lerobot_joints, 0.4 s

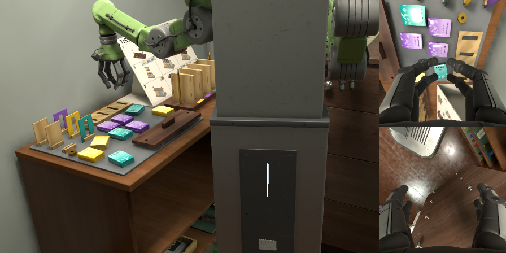R joints 0 -34 55 96 111 158 81, 368 -195 149, -1 0 -100, 87 50 0, 126, tips 18 -74 147, 18 74 147, -18 74 147, -18 -74 147. L joints 58 -10 65 52 129 137 -40, 312 563 156, 1 -1 -100, 34 94 0, 16, tips 18 16 146, 18 -16 146, -18 -17 146, -18 16 146. Torso joints 766. Base. Camera -1168 -39 672, 89 20 -41, 19 -98 -7
{"right_j1.pos": -0.3, "right_j2.pos": -34.0, "right_j3.pos": 54.6, "right_j4.pos": 95.6, "right_j5.pos": 111.3, "right_j6.pos": 158.1, "right_j7.pos": 81.5, "right_grip.pos": 100, "right_thumb_x.pos": 18.4, "right_thumb_y.pos": -73.8, "right_thumb_z.pos": 146.7, "right_index_x.pos": 18.4, "right_index_y.pos": 73.7, "right_index_z.pos": 146.7, "right_middle_x.pos": -18.4, "right_middle_y.pos": 73.7, "right_middle_z.pos": 146.7, "right_ring_x.pos": -18.4, "right_ring_y.pos": -73.7, "right_ring_z.pos": 146.7, "left_j1.pos": 58.1, "left_j2.pos": -9.8, "left_j3.pos": 65.2, "left_j4.pos": 52.1, "left_j5.pos": 128.7, "left_j6.pos": 137.4, "left_j7.pos": -39.9, "left_grip.pos": 13, "left_thumb_x.pos": 18.5, "left_thumb_y.pos": 15.8, "left_thumb_z.pos": 146.1, "left_index_x.pos": 18.4, "left_index_y.pos": -16.3, "left_index_z.pos": 146.3, "left_middle_x.pos": -18.4, "left_middle_y.pos": -16.7, "left_middle_z.pos": 146.4, "left_ring_x.pos": -18.4, "left_ring_y.pos": 16.4, "left_ring_z.pos": 146.4, "t1.pos": 765.8, "forward.pos": 0.0, "left.pos": 0.0, "turn_left.pos": 0.0}

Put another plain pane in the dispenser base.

{"right_j1.pos": -0.3, "right_j2.pos": -34.0, "right_j3.pos": 54.6, "right_j4.pos": 95.6, "right_j5.pos": 111.3, "right_j6.pos": 158.1, "right_j7.pos": 81.5, "right_grip.pos": 100, "right_thumb_x.pos": 18.4, "right_thumb_y.pos": -73.8, "right_thumb_z.pos": 146.7, "right_index_x.pos": 18.4, "right_index_y.pos": 73.6, "right_index_z.pos": 146.7, "right_middle_x.pos": -18.4, "right_middle_y.pos": 73.6, "right_middle_z.pos": 146.7, "right_ring_x.pos": -18.4, "right_ring_y.pos": -73.6, "right_ring_z.pos": 146.7, "left_j1.pos": 71.4, "left_j2.pos": -5.6, "left_j3.pos": 61.8, "left_j4.pos": 48.6, "left_j5.pos": 131.7, "left_j6.pos": 131.9, "left_j7.pos": -50.2, "left_grip.pos": 13, "left_thumb_x.pos": 18.5, "left_thumb_y.pos": 16.6, "left_thumb_z.pos": 146.1, "left_index_x.pos": 18.4, "left_index_y.pos": -15.9, "left_index_z.pos": 146.2, "left_middle_x.pos": -18.4, "left_middle_y.pos": -16.8, "left_middle_z.pos": 146.3, "left_ring_x.pos": -18.4, "left_ring_y.pos": 16.5, "left_ring_z.pos": 146.4, "t1.pos": 765.7, "forward.pos": 0.0, "left.pos": 0.0, "turn_left.pos": 0.0}
